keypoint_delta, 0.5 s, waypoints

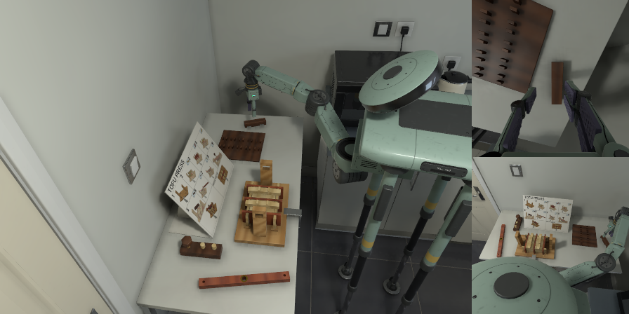R 16 1116 1527, 0 100 -1, -15 1 99, 50. Base. Camera 1227, -5 69 72, 100 7 0

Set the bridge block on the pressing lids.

R500523515500502502498500502 B500500500
